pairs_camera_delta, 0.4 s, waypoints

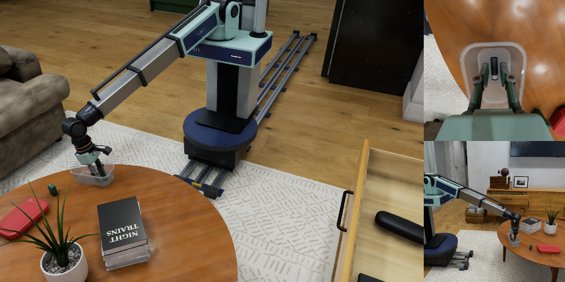R -440 139 1355, 25 82 52, -21 57 -79, 23. Camera 1333, 1 -81 -59

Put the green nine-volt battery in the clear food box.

position x=-8 y=-59 z=-46 rotation rx=+0.5 ry=-5.1 rz=-1.7
